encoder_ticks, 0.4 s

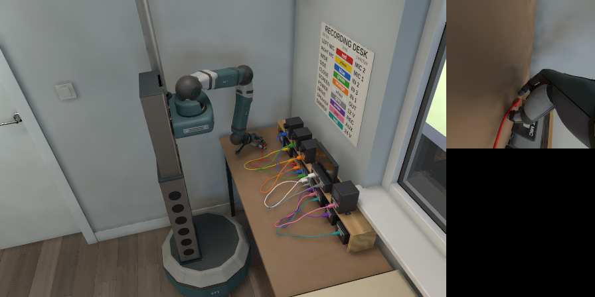R joints -30 94 104 -79 -65, 460 203 12, 77 -19 -61, 24 97 0, 26, tips 15 18 124, 15 75 126, 6 44 74. Torso joints 804. Base. Camera -13 -1339 1219, 12 79 -60, 97 -21 -9
1707,3120,3236,1144,1309,26,15,18,124,15,75,126,6,44,74,804,0,0,2048

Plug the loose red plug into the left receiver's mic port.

1706,3120,3229,1151,1310,27,16,18,124,15,76,125,6,44,74,804,0,0,2048
